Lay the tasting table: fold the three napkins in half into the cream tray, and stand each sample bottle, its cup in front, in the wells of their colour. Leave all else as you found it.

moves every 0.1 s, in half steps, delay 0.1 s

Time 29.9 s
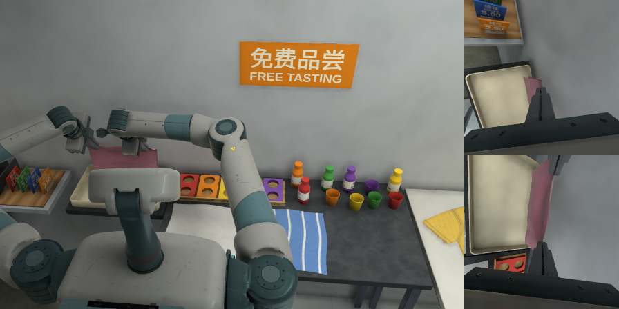C539 R421728540505582557506443582002e499668474 L376728544505582557507442581002e316677442

R498534506 L498534506
R498534506 L500534506
R498536504 L498534506
R498536500 L498536502
R498536496 L498534496
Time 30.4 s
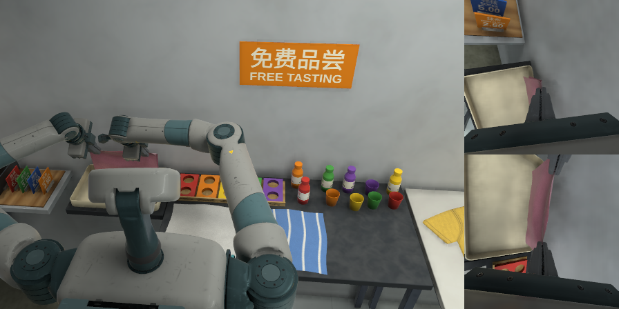C539 R421735542505582557506443582002e498672474 L375735546505582557507442581002e316679443

R499530488 L499532486
R499526478 L499528476
R500522470 L498522470e489504485
R500522466 L500520466
R500520466 L500518466
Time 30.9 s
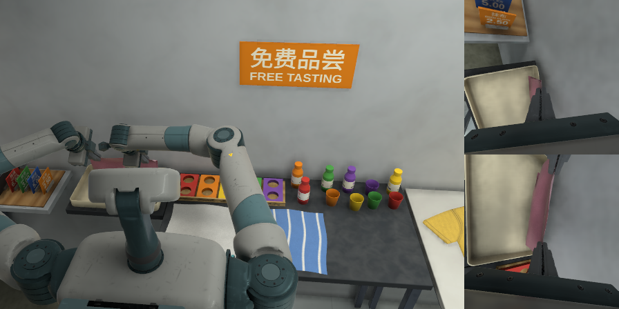C539 R420741539505582557506442582002e498675474 L375741543505582558507442581002e315682441

R500520466 L500520468498500500500
R500522466498502500500 L498522468
R500522468 L498522468
R500524468 L500522468498500500500
R498522468498500500500 L498522468
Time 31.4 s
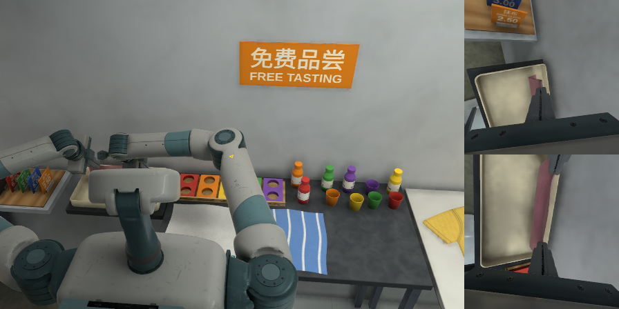C539 R420745533505582557507443582002e499677475 L374745537505582557507443582002e312683438

R498520472 L500520472498500500500
R501516478 L499516476
R501510486498500500500 L501510486
hold
L502500496
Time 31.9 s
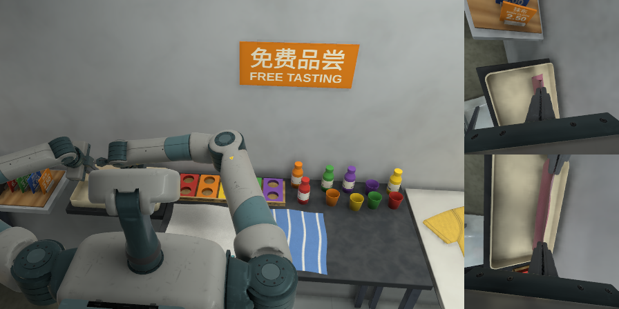C539 R420749529505583556506444582002e499679475 L374749533505583556507444582002e311684435

hold
R502498496
hold
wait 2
R502502494 L502500494
R501506490 L501506488498500500500
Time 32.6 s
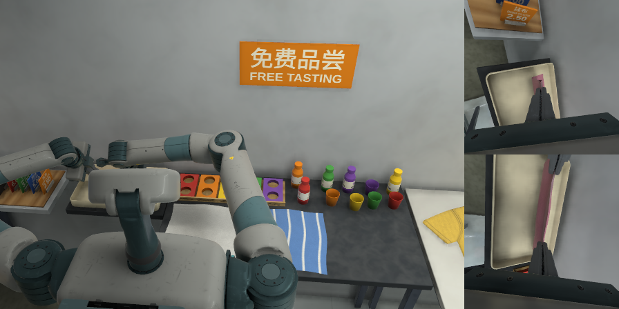C539 R420749529505583556506444583002e499679475 L374749533505583556507444582002e311684435

R501514482498500500500 L501514482
R501518476 L499520476496500500500
R498522472496500500500 L498522472496500502500
R498524470496500500500 L498524470496500502500
R498526470494500500500 L500524468496500500500
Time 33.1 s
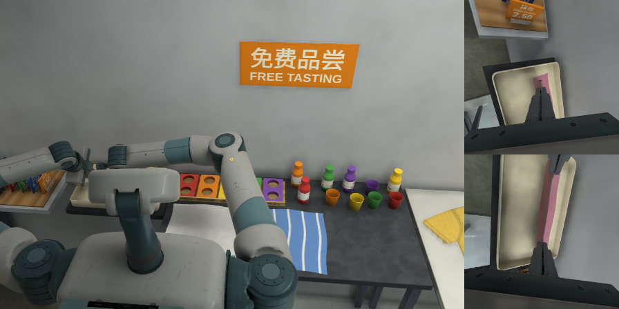C539 R419753525505584555506445583002e499681475 L373752529505584554507445583002e310685434

R500526470 L500526470496500500500
R500526470496500502500 L500526470496500500500
R500526468496500502500 L498526470494500500500
R500526470496500500500 L498526470
R500524470496500500500 L498524470496500500500
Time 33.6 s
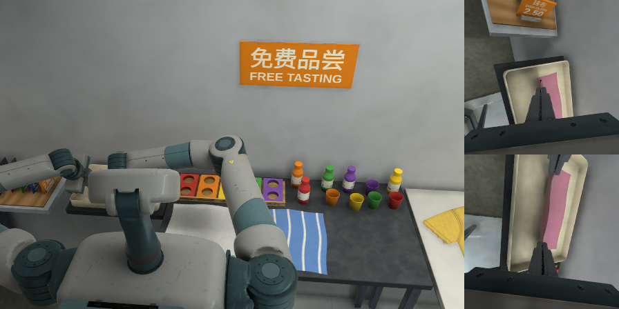C539 R419758520504585552507448585002e499684475 L373758524504585552507448585002e309687432

R499522474496500500500 L499522474496500500500
R499518478 L499516478
L501510484
R502504492498500500500
hold
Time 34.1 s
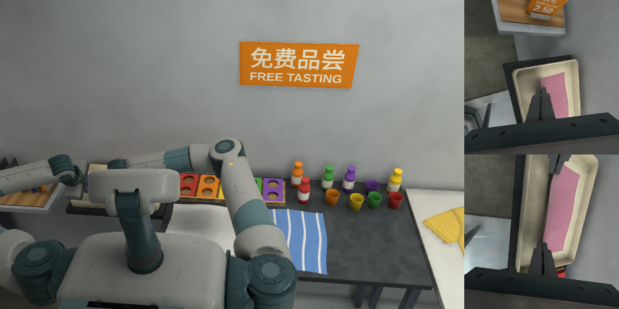C539 R418762516504586550507450586002e499686475 L373762520505586550507450586002e308688430

L502498498
hold
hold
R502498498500500500510 L502496498500500502510
hold
hold
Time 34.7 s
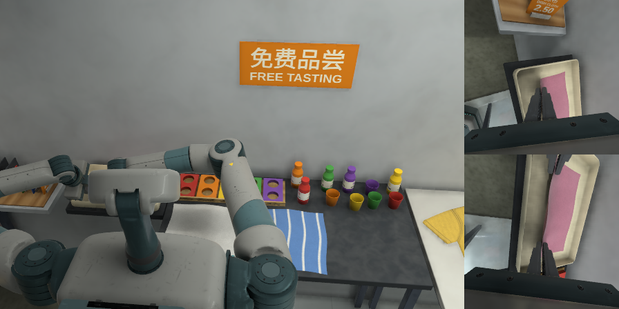C539 R418762516504587550507450586012e499686475 L373762520504587550507450586012e308688430

L502498498500500500500
R502498498502500500508 L502498498500500500508
hold
hold
hold
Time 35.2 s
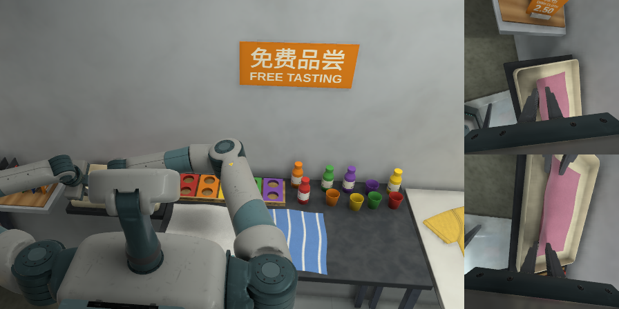C539 R419762516504586550507450586020e499687475 L373762520504587550507450586020e308688430

R502494496 L502494498
R502490494 L502490494
R499484490 L501484490
R501476486 L501476486
R501472482 L499472484
R501468480 L499468482
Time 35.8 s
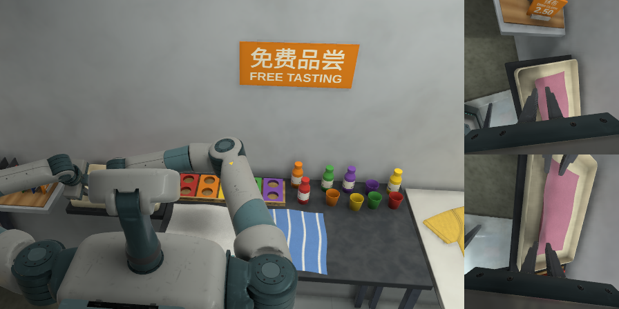C539 R418759514504586550506449586020e499685475 L373759518504587550507450586020e307687429

R501464478498500500500 L499464480
R499460478496500500500 L499458478498500500500
R499450474494500500505 L501448474494500500505e493478490
R498438468488500501500 L500438468488500501500
R500426464486500501503 L500426464486500501503
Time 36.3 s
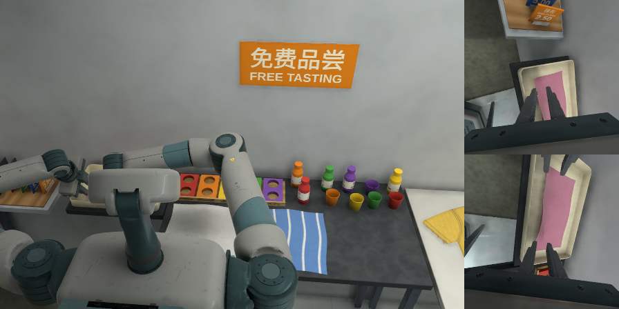C539 R418753511504587549506451587025e499681475 L372753515504587549507451587025e306686427

R500420462482500503500 L498420460482500503500
R500424464484500503500 L498424462482500503500
R500436468484500501500 L498434468484500503500
R499452476 L501452476
L501470486494500500500
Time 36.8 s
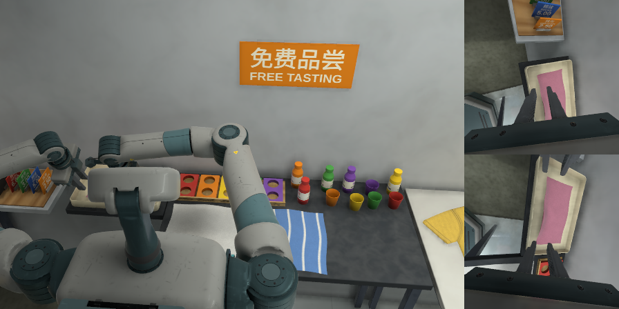C539 R418739504503592539507460592028e501673475 L372739508503592539508460592028e306680426

R500486492498500500503 L502486492496500500503
hold
hold
hold
hold
